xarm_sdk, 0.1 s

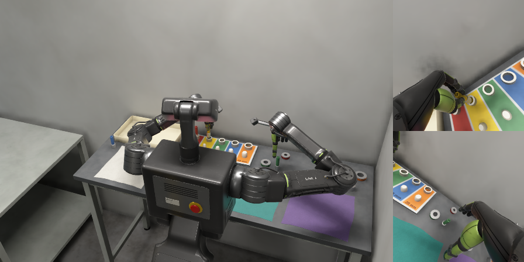R 439 -222 166, 0 0 -100, 100 0 0, 96, tips 15 -12 123, 21 106 124, 4 106 125, -13 107 122, -28 104 102. L 590 143 96, 0 0 -100, -100 1 0, 4, tips 15 -36 124, 25 -53 125, 5 -57 125, -10 -43 56, -22 -42 51. Base. Camera -885 -416 1172, 76 32 -57, 36 -93 -5
right.set_servo_cartesian([438.7, -222.3, 165.6, -179.9, -0.1, 90.0])
right.set_gripper_position(850)
right.move_thumb(14.9, -12.0, 123.1)
right.move_index(21.1, 105.6, 124.2)
right.move_middle(3.9, 106.3, 125.3)
right.move_ring(-12.6, 106.7, 121.6)
right.move_little(-28.2, 104.4, 102.2)
left.set_servo_cartesian([589.6, 143.3, 95.7, 179.8, 0.0, -90.4])
left.set_gripper_position(37)
left.move_thumb(15.2, -36.1, 124.1)
left.move_index(24.8, -53.2, 125.3)
left.move_middle(5.3, -57.5, 125.2)
left.move_ring(-9.6, -42.7, 55.8)
left.move_little(-21.7, -41.6, 50.6)
base.move(0.0, 0.0, 0.0)

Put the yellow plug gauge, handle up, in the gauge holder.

right.set_servo_cartesian([438.5, -222.5, 165.6, -179.9, -0.1, 90.0])
left.set_servo_cartesian([589.7, 142.3, 91.8, 179.8, 0.0, -90.4])
left.set_gripper_position(0)
left.move_thumb(16.4, -52.5, 118.3)
left.move_index(22.5, -45.8, 122.5)
left.move_middle(5.3, -48.4, 121.1)
left.move_ring(-9.7, -43.0, 55.7)
left.move_little(-21.4, -41.7, 50.5)
base.move(-0.1, -0.1, 0.0)
